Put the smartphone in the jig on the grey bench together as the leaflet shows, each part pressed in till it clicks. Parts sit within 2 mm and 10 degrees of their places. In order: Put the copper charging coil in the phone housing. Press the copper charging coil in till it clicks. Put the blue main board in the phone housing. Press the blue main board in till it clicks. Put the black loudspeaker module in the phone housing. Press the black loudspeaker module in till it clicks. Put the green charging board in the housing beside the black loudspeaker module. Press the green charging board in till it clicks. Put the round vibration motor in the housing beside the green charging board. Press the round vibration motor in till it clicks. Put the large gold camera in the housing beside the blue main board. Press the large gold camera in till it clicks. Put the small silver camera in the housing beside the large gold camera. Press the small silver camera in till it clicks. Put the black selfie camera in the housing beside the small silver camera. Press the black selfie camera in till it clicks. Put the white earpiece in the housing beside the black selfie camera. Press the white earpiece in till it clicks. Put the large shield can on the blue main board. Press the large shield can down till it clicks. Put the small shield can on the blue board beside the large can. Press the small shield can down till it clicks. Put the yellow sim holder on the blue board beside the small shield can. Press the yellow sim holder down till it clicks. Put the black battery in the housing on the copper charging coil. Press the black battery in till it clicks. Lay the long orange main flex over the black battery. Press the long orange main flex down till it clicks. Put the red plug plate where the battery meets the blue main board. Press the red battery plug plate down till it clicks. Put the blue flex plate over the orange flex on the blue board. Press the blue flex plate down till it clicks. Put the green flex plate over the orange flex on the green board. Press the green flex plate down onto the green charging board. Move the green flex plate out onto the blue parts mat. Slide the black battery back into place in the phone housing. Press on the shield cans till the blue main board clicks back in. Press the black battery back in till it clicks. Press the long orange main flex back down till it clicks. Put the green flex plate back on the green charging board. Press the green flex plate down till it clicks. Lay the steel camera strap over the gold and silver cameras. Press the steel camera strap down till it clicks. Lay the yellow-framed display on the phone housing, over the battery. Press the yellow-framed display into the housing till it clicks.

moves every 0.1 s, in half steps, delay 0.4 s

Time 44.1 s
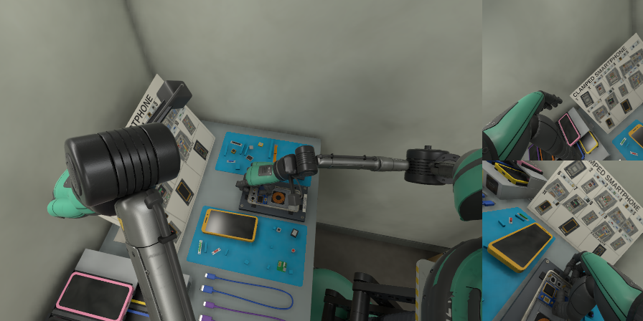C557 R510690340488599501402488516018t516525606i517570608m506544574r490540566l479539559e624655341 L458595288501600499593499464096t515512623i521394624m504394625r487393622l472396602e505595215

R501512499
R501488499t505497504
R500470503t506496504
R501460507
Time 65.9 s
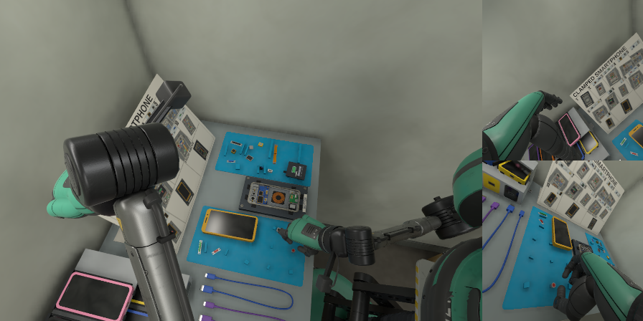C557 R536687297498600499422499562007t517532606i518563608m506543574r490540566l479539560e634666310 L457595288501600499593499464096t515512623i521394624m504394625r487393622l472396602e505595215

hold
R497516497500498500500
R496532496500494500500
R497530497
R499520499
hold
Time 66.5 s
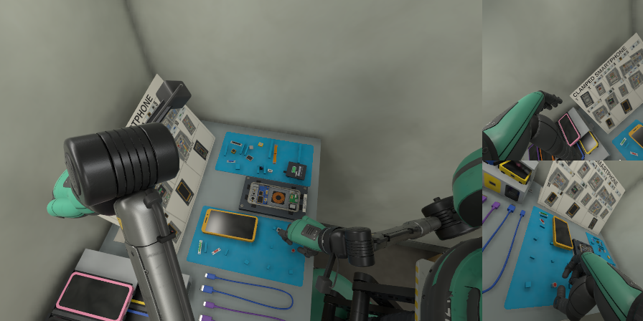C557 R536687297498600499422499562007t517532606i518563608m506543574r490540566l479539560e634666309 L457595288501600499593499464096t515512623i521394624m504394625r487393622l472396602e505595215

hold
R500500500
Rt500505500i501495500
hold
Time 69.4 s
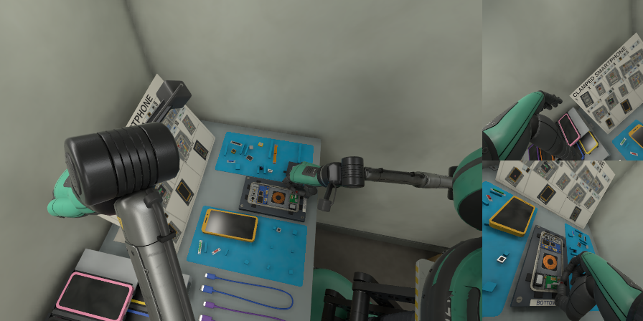C557 R542688339498600499418499558000t517535607i519555608m507545565r490542558l478541553e648655327 L457595288501600499593499464096t515512623i521394624m504394625r487393622l472396602e505595215

Rm500500503
hold
hold
R501504501
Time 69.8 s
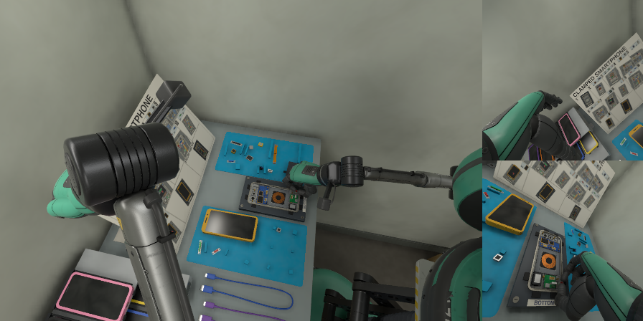C557 R543689340498600499418499558000t518535607i519555608m507544565r490542558l478541553e649655327 L457595288501600499593499464096t515512623i521394624m504394625r487393622l472396602e505595215

R501510501
R501510501
R501508501t500502499i500498499
Rt500501500i500499500
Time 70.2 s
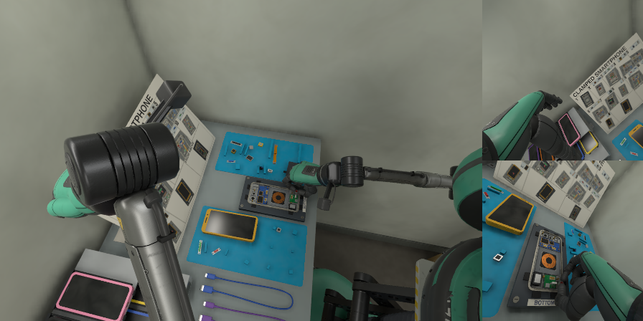C557 R543689340498600499418499558000t518535607i519555608m507544568r490542560l479540554e649655327 L457595288501600499593499464096t515512623i521394624m504394625r487393622l472396602e505595215

Rt500499500i500501500
Rt500498500i500502500
hold
Ri500503500m500500501r500500501
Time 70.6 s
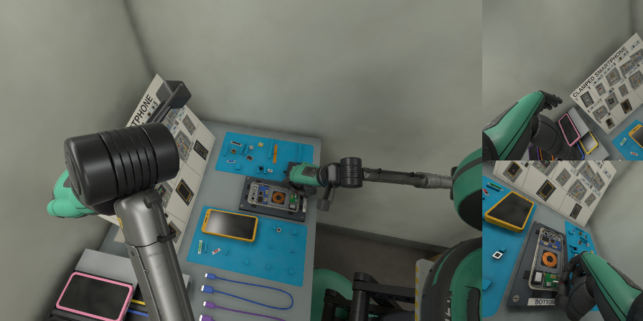C557 R543691340498600499418499558000t518535606i519555608m507544568r490542560l479540554e649655326 L457595288501600499593499464096t515512623i521394624m504394625r487393622l472396602e505595215

Rt500501500i499503500m500499503r500500502l500499502
R500492497m500499505r500500503l500498503
R501486499
R504484507r500500502l501499502
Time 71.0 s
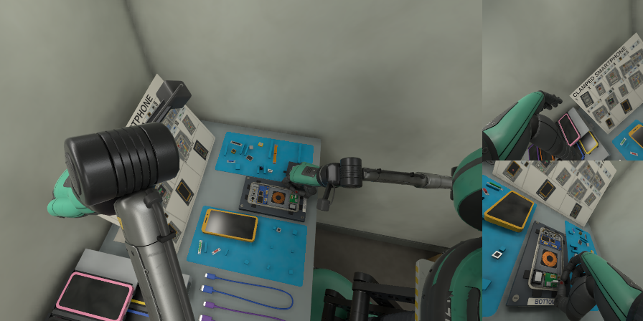C557 R543691341498600499419499558002t518533606i519557608m507544568r490542560l479540554e649655326 L457595288501600499593499464096t515512623i521394624m504394625r487393622l472396602e505595215

R508486512m500500502r500500502l501500502
R505490509
R503496503
Rr500499501l500501501
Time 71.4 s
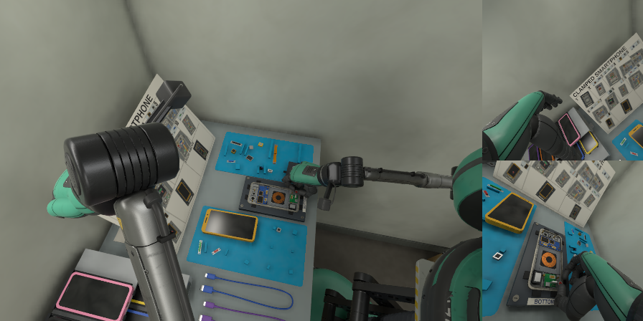C557 R543689340498600499418499558002t518534606i518560608m507543573r490542563l478538557e649654327 L457595288501600499593499464096t515512623i521394624m504394625r487393622l472396602e505595215

hold
R497500500501500501500r500499501
R487506501505500509500
R479512500512500516500
R483516499509500513500
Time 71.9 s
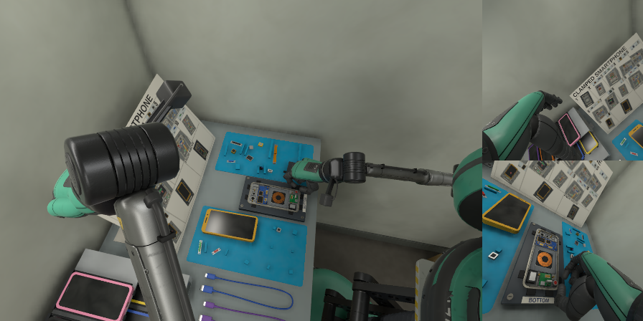C557 R544688342498600499419499558002t518534606i518560608m507543574r490541565l479539559e650654327 L457595288501600499593499464096t515512623i521394624m504394625r487393622l472396602e505595215

R495518497
R499518499
R501524499
R500528500
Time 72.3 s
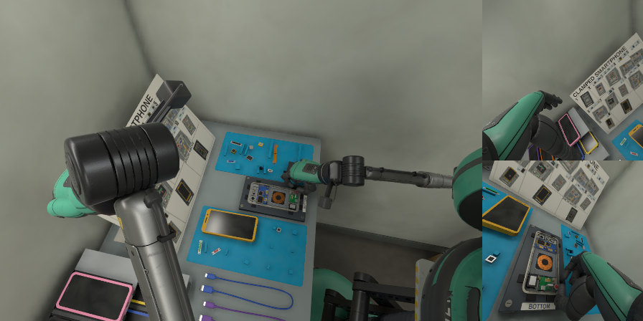C557 R541689342492600503419492558002t518534606i518560608m507543574r490540566l479539560e650654325 L457595288501600499593499464096t515512623i521394624m504394625r487393622l472396602e505595215

R500532503
R498532504
R498526504t502497506
R498508504t502497507i500499501e501498507
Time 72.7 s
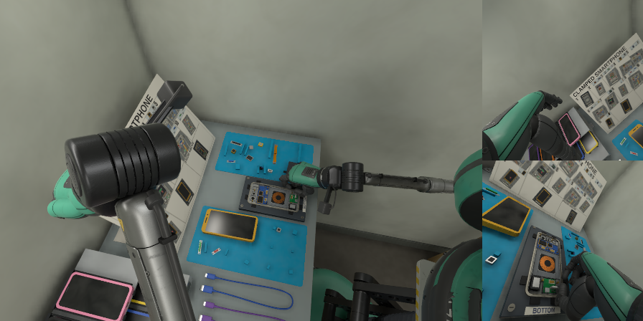C557 R540691342489599505419488558000t517536603i518560608m507543574r490540566l479539560e651655324 L458595288501600499593499464096t515512623i521394624m504394625r487393622l472396602e505595215

R498484504500500497500t502496507
R501468507t502495507
R505460509t501497504
R507472505t499501499
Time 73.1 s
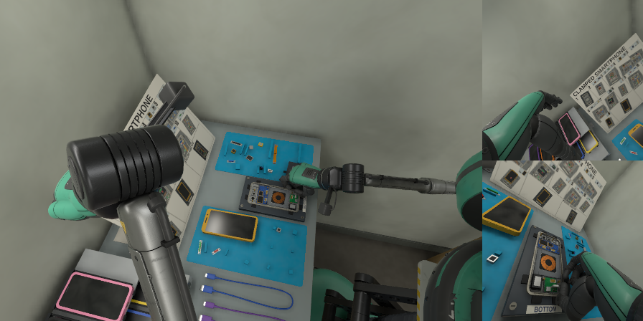C557 R541691342488599505419488557000t516537602i518560607m507543574r490540566l479539560e651655323 L458594287500600500593499464096t515512623i521394624m504394625r487393622l472396602e505595215

Rt499502497
Rt499502497
hold
hold
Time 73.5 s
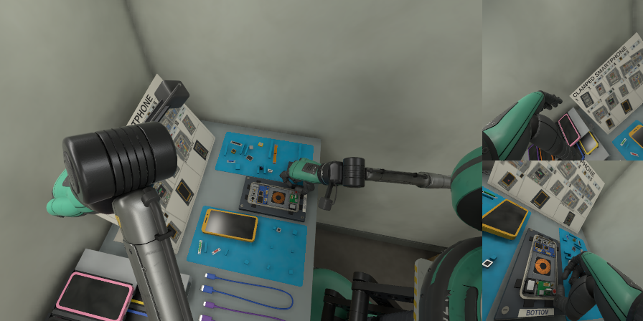C557 R541686343490599505419489557004t519532609i518559608m507543574r490540566l479539560e651654326 L457595288501600499593499464096t515512623i521394624m504394625r487393622l472396602e505595215

hold
R485498513t500497500i500504500
R467498529499500499500
R445498549497500497500t500497500
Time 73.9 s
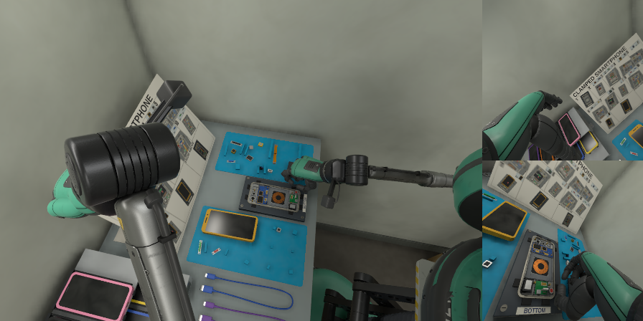C557 R541685343490599505419489557002t518535607i518559608m507543574r490540566l479539560e651653326 L457595288501600499593499464096t515512623i521394624m504394625r487393622l472396602e505595215

R427500562496500496500
R418500570496500496500
R418498570497500497500
R421498570497500497500
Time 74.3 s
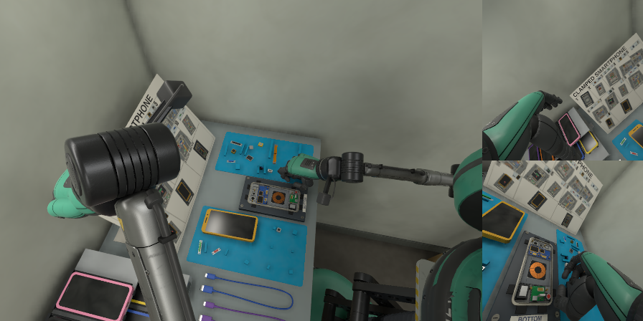C557 R538685346490599505419489557005t518533606i518562608m507543574r490540566l479539560e647655329 L458595288501600499593499464096t515512623i521394624m504394625r487393622l472396602e505595215

R419498569497498497500
R418498570497498497500
R419500569497500497500
R427508562
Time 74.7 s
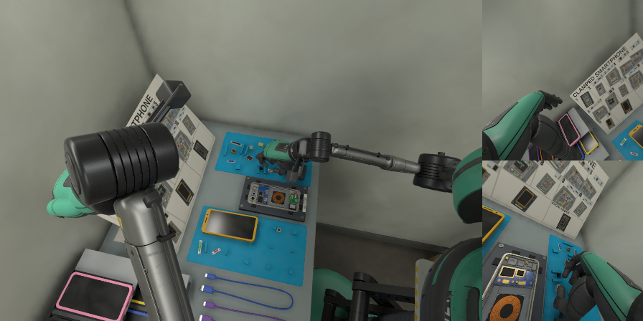C557 R521685360494600502418494557007t517531606i518563608m507543574r490540566l479539560e628656337 L457595288501600499593499464096t515512623i521394624m504394625r487393622l472396602e505595215

R439516551499500499500
R461516534
R478514517
R491510505
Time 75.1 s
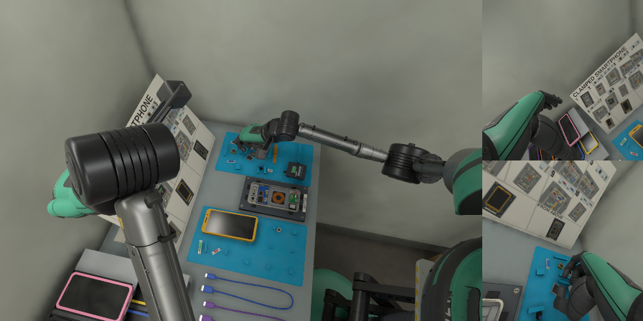C557 R504685374497600499418498557007t517531606i518563608m507543574r490540566l479539560e608653343 L457595288501600499593499464096t515512623i521394624m504394625r487393622l472396602e505595215

hold
R500500500
hold
hold
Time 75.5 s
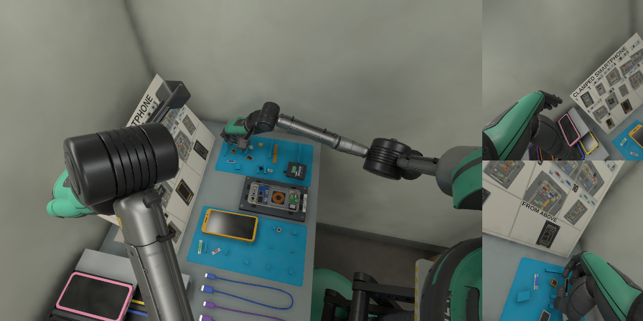C557 R495688382498600498418499557007t517531606i518563608m507543574r490540566l479539560e597650344 L457595288501600499593499464096t515512623i521394624m504394625r487393622l472396602e505595215

R499516496500496500500
R496530493501494499500
R496530493
R497520497500498500500
hold
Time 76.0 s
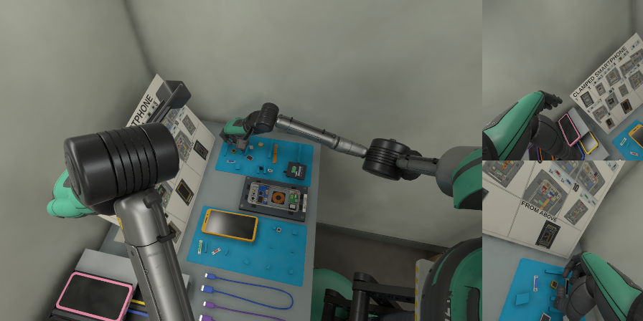C557 R494688383498600499417499556007t517531606i518563608m507543574r490540566l479539560e596650344 L457595288501600499593499464096t515512623i521394624m504394625r487393622l472396602e505595215

hold
hold
R500500500t500505500i500495500
hold
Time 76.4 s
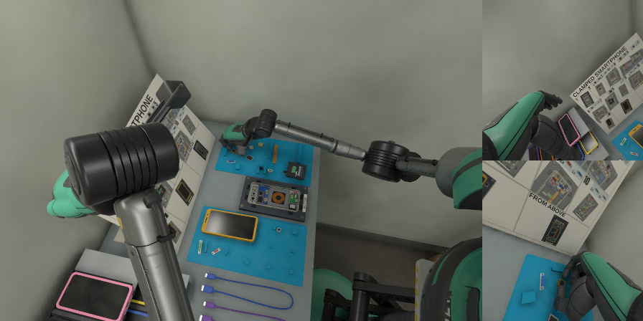C557 R493694382498600499416499554007t517531606i518563608m507543574r490540566l479539560e596651342 L457595288501600499593499464096t515512623i521394624m504394625r487393622l472396602e505595215

Ri500495500
Rt500498499i500499499
Rt501500498i501497498m500500499r500500499l500500499
Rt501502498i501496497m500500497r500500497l501500497
R500496500
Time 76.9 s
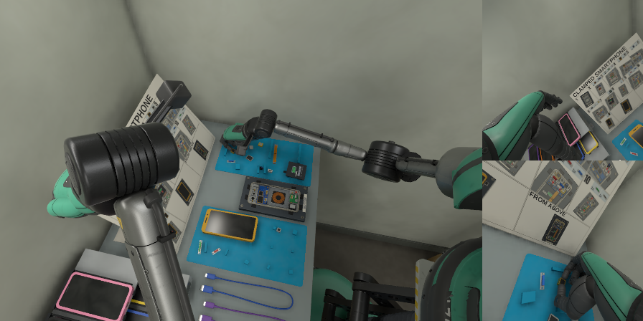C557 R493694382498600499416499554002t517534607i518560608m507543574r490540566l479539560e596651342 L457595288501600499593499464096t515512623i521394624m504394625r487393622l472396602e505595215

R500490500t500504499i500497499m500500497r500500497
R505472490500498500500m500500497r500500497l500500498
R510448472500494500500m500500497l500500498
R517446447500488500500i501496498m500500497r500500497l500500498
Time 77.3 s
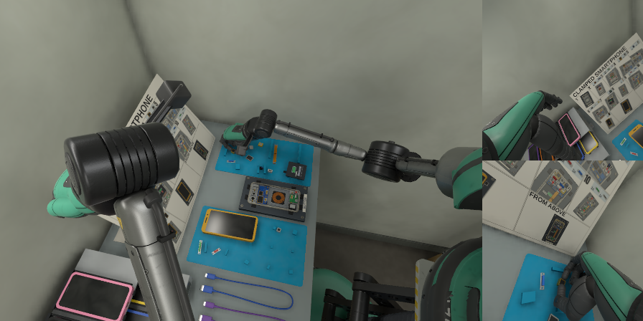C557 R493694382498600499416499554003t518533606i519559607m507543572r490540564l479539558e596651342 L457595288501600499593499464096t515512623i521394624m504394625r487393622l472396602e505595215

R526468421500482500500m500500497l501501498
R533490404500480500500
R533498399499478499500t500504498m500501498r500501498l500501498
R533500399499478499500
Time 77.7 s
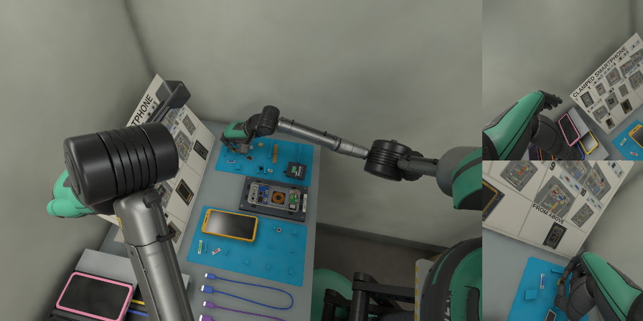C557 R495686378498600499414499551002t518534606i518559608m507543569r490540561l479539555e598651343 L457595288501600499593499464096t515512623i521394624m504394625r487393622l472396602e505595215

R532502400499478499500
R531506406497478500500m500500499r500502499
R526514415497480500500
R521518436499484499500
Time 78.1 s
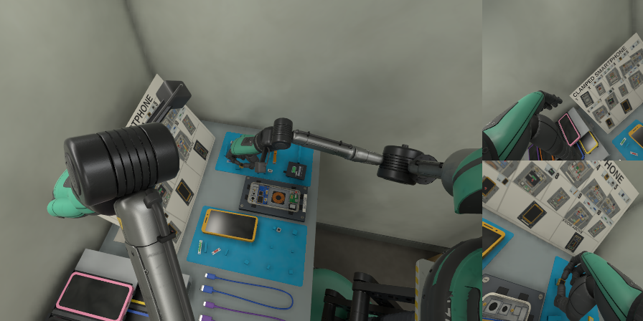C557 R501684358498600499408498538003t518534606i519559608m507544566r490541558l479541553e607654342 L457595288501600499593499464096t515512623i521394624m504394625r487393622l472396602e505595215

R512518460
R507512481500496500500
hold
hold
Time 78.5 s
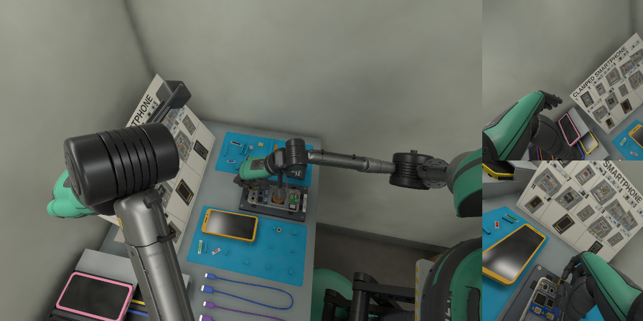C557 R508686339498600499403499524003t518534606i519559608m507544565r490543557l478541552e615657339 L457595288501600499593499464096t515512623i521394624m504394625r487393622l472396602e505595215

hold
hold
hold
R500506500
R500510500
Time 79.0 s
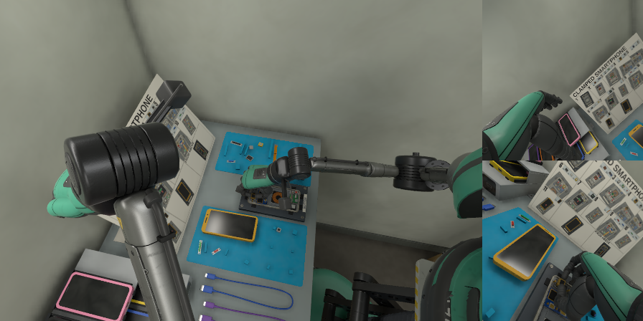C557 R509688336498600499402499522003t518534606i519559608m507544565r490543557l478541552e617658337 L457595288501600499593499464096t515512623i521394624m504394625r487393622l472396602e505595215

R501510499
R500508500t500503499i500497499
Rt500501500i500499500
Rt500499500i500501500
R503494500t500498500i500502500
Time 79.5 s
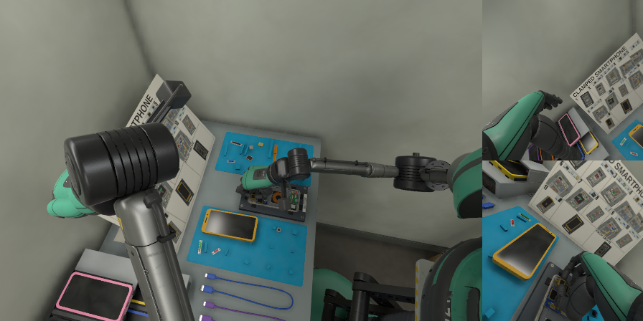C557 R509689336498600499402499522003t518534606i519559608m507544565r490543557l478541552e617658337 L457595288501600499593499464096t515512623i521394624m504394625r487393622l472396602e505595215

R501488501
R501484507t500499500i500502500m500500502r500499502l500500502
R503484513500498500500m500499506r500498503l501498503
R504490510t500501500m500499507r500497504l500499505
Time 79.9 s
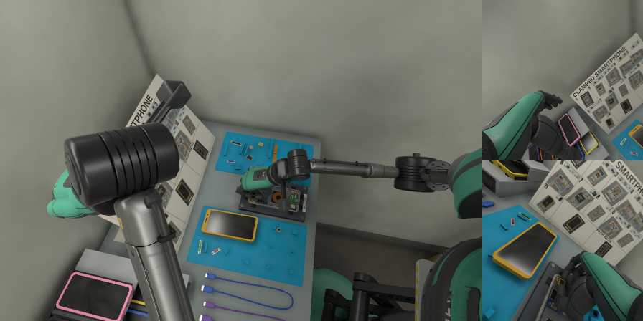C557 R509690336498600499402499522003t518533606i518559608m507544565r490543557l478541552e617658337 L457595288501600499593499464096t515512623i521394624m504394625r487393622l472396602e505595215

R501496504m499500506r500497504
Rm499500504l500500503
Rr500500502
R497500500501500501500r500500502l500500502
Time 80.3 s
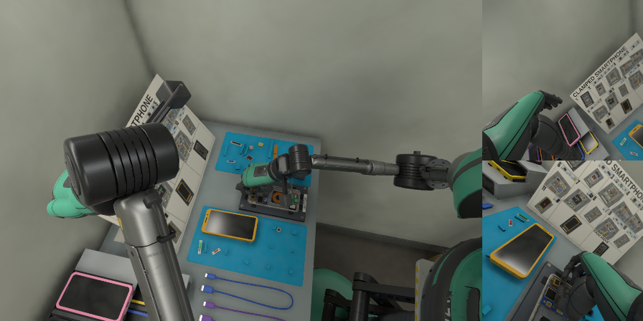C557 R510687338498600499402499521005t518532606i518561608m507543568r490541560l479539555e617657338 L457595288501600499593499464096t515512623i521394624m504394625r487393622l472396602e505595215

R485504495502500511500
R474508491504500520500r500501501l501500501
R479514492503500516500r500501501
R493518495
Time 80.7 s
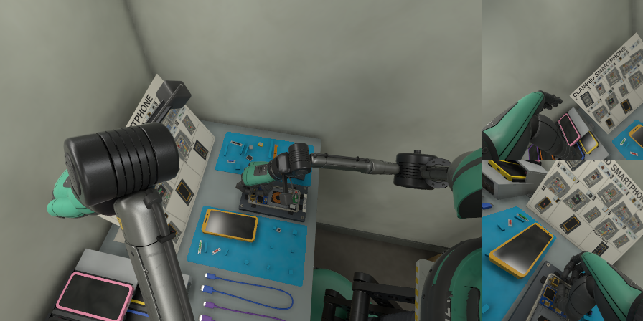C557 R509687338498600499402499521005t518533606i518562608m506543573r490539563l478539558e618657338 L457595288501600499593499464096t515512623i521394624m504394625r487393622l472396602e505595215

R500520500r500501501
R500524500t500499501
R500528500
R500532500
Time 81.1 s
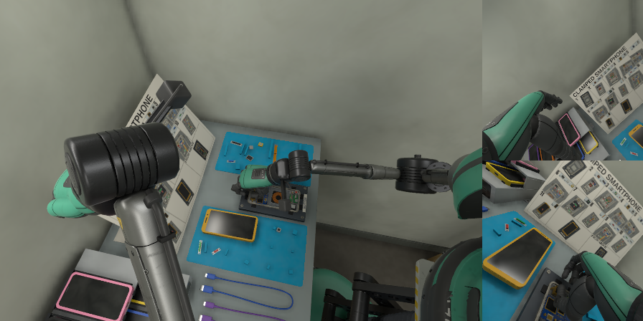C557 R505689337488599501403489521004t518533606i518562608m506543574r490540565l479539560e618659336 L457595288501600499593499464096t515512623i521394624m504394625r487393622l472396602e505595215

R499532501
R497528503t501496505
R497508503
R498484504t501495507
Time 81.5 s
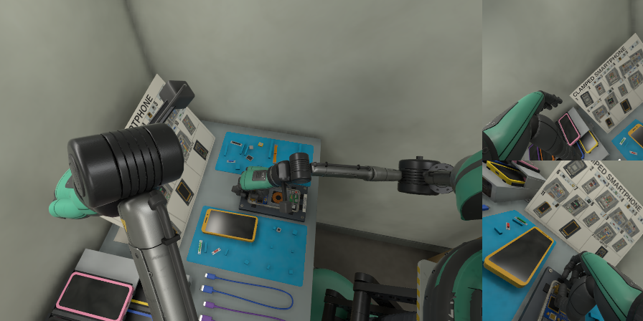C557 R505690336487599501403487521003t517535603i518562608m506543574r491540566l479539560e619659335 L458594288500600500593500464096t515512623i521394624m504394625r487393622l472396602e505595215

R498468507t501495507
R501460510
R504470507t500501499
Rt500502497
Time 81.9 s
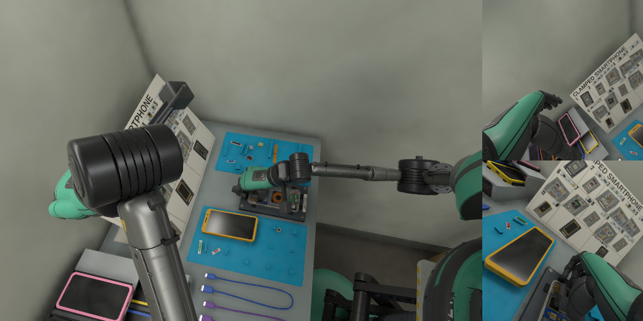C557 R505690336488599501403488521003t517534604i518562608m506543574r491540566l479539560e619659335 L458595288501600499593499464096t515512623i521394624m504394625r487393622l472396602e505595215

hold
hold
hold
hold
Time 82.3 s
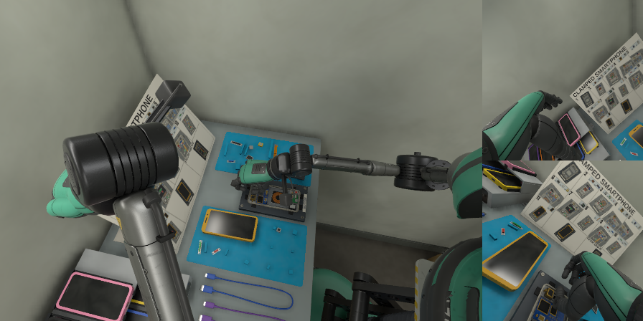C557 R505684338488599501403488521007t518531609i518562608m506543574r491540566l479539560e618658338 L457595288501600499593499464096t515512623i521394624m504394625r487393622l472396602e505595215

R506500492499490499500t499499500i499502500
R512502484500478497500
R520502474500462494500t500499500
R526500466499450493500
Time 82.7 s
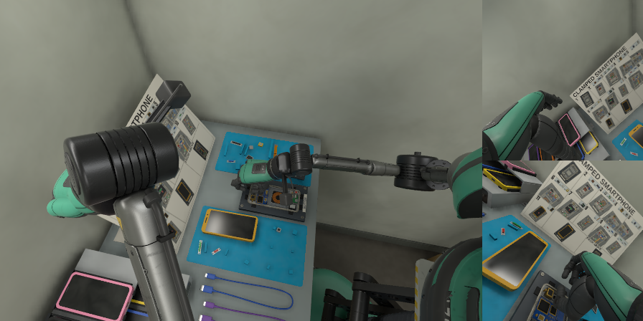C557 R505684338488599501403488521005t518532607i518562608m506543574r491540566l479539560e618658338 L457595288501600499593499464096t515512623i521394624m504394625r487393622l472396602e505595215

R528498462499446493500
R528500459501444492500
R528500459501444492500
R528498459502444493500
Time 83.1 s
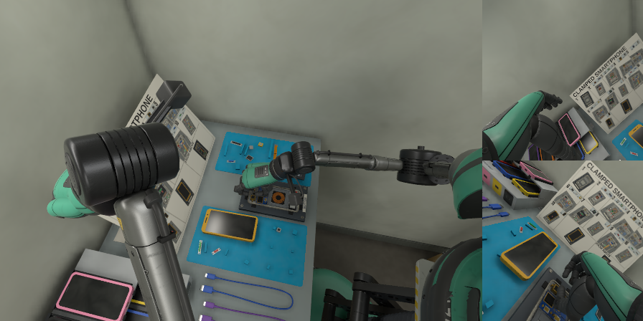C557 R509684334491600499400491501007t517531607i518563608m506543574r491540566l479539560e620655341 L457595288501600499593499464096t515512623i521394624m504394625r487393622l472396602e505595215

R530498458502444493500
R528498459503442492500
R529504461505442493500
R529508461505444493500
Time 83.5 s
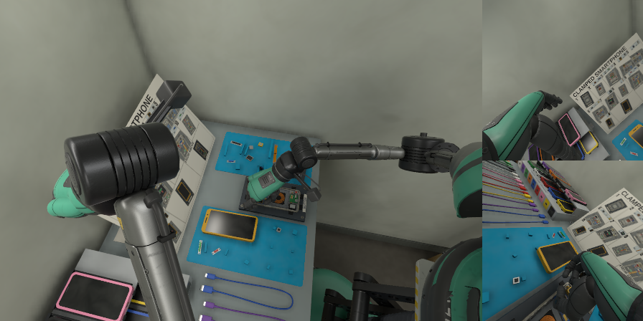C557 R515684326497600498408497462007t518531607i518564608m506543574r491540566l479539560e620650347 L457595288501600499593499464096t515512623i521394624m504394625r487393622l472396602e505595215

R526512463505452493500
R522514467504458496500
R516514478503472497500
R509510489501484499500
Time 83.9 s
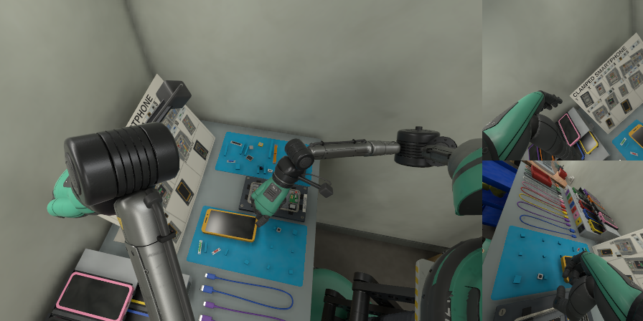C557 R521685317502600502431503427007t518531607i518564608m506543574r491540566l479539560e617647350 L457595288501600499593499464096t515512623i521394624m504394625r487393622l472396602e505595215

R504506496
hold
hold
hold
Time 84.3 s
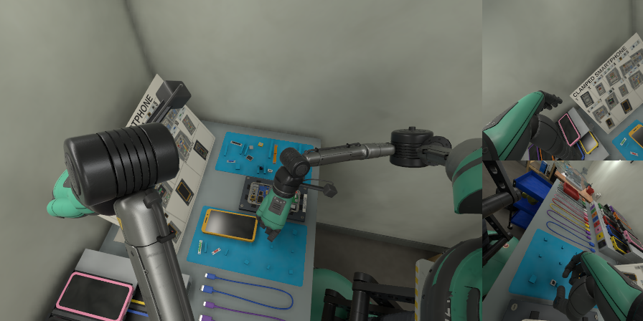C557 R525688312504600506453507412007t518531607i518564608m506543574r491540566l479539560e613647350 L457595288501600499593499464096t515512623i521394624m504394625r487393622l472396602e505595215

hold
R504516496500498500500
R509532495
R507532496
R503520500t500503500i501497500
Rt500505500i501495500
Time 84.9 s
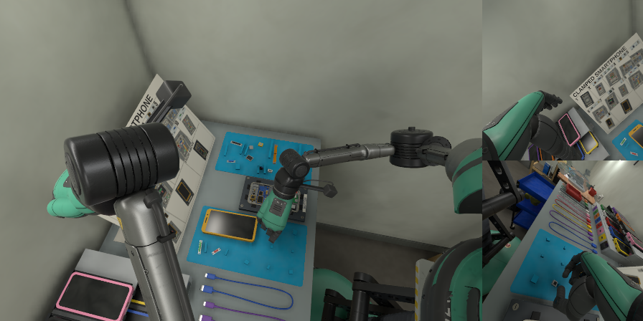C557 R526688311503600506454507411007t518531607i518564608m506543574r491540566l479539560e613647350 L457595288501600499593499464096t515512623i521394624m504394625r487393622l472396602e505595215

R500502500i501495500
R501500499i500494500
Ri500495500
Rt500497499i500499499
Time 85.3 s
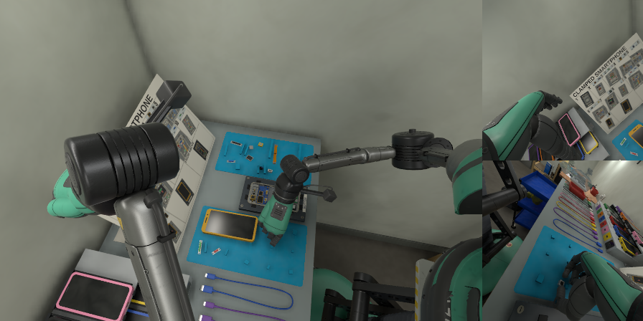C557 R527694311503600506455507411007t518531607i518563608m506543574r491540566l479539560e615648349 L457595288501600499593499464096t515512623i521394624m504394625r487393622l472396602e505595215

Rt500500498i500498497m500501499r499500499l500500499
Rt501502497i501497497m500500497r500500497l500500497
Ri501496499
R500492500t500503499m500500497r500500497
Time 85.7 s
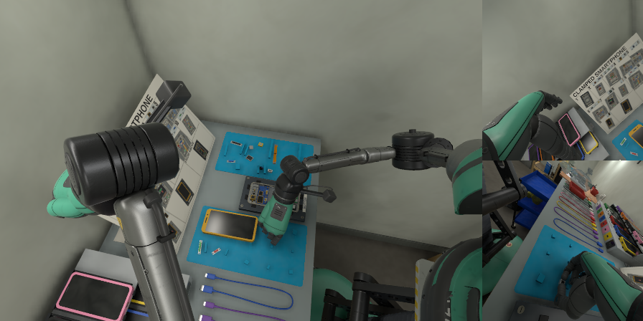C557 R527694311503600506455507411000t518535607i518558609m506543574r491540566l479539560e615648349 L457595288501600499593499464096t515512623i521394624m504394625r487393622l472396602e505595215

R499484501m500500497r500500497l500500498
R494470508499510501500m500500497l500500498
R490458516499522501500i500496498m500500497r500500497l501501498
R483458529499538501500t500504499i500495498m500500497l501501498
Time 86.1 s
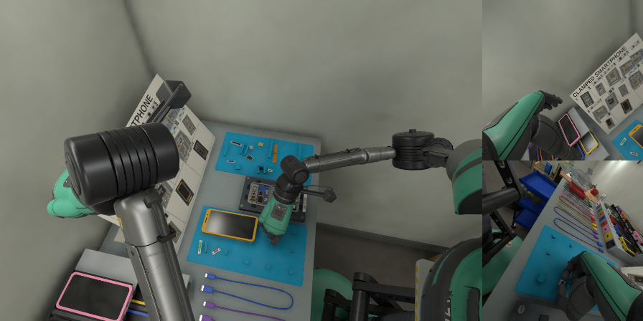C557 R527695311503600507455507411001t518535605i519557607m506543571r490540563l479539557e615648349 L457595288501600499593499464096t515512623i521394624m504394625r487393622l472396602e505595215

R478466538497550500500
R476480542496556501500i501495497m500501498r499501499l500501498
R475492544497556503500
R475500544498556504500
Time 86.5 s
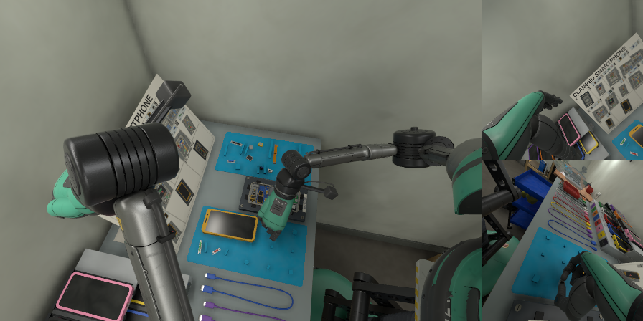C557 R526689312503600506449506414000t518534606i519556608m506543568r490540560l479540555e615647351 L457595288501600499593499464096t515512623i521394624m504394625r487393622l472396602e505595215

R475500544500556506500r500501499l500500499
R476500542500556503500
R478500541500556503500
R476504542501558504500
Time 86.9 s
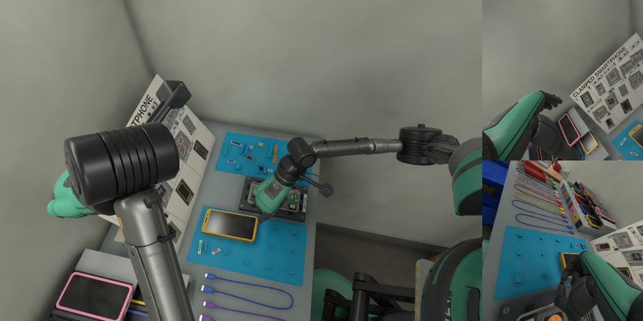C557 R521684321504600501420504440001t517534607i519556608m506544565r490541558l479541553e619646351 L457595288501600499593499464096t515512623i521394624m504394625r487393622l472396602e505595215

R478508541501556504500e497526473
R479514537501550504500
R482518532500542503500
R489516521501530501500
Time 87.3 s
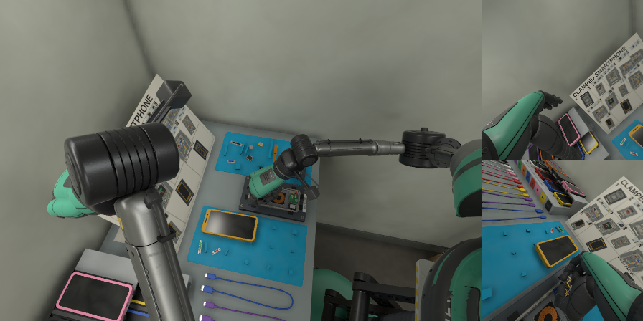C557 R515684330502600498403502478001t517534607i519555608m506544565r490542558l478541552e621648349 L457595288501600499593499464096t515512623i521394624m504394625r487393622l472396602e505595215

R494510511503516500500
R498506504503506500500
hold
R501500499500500500500
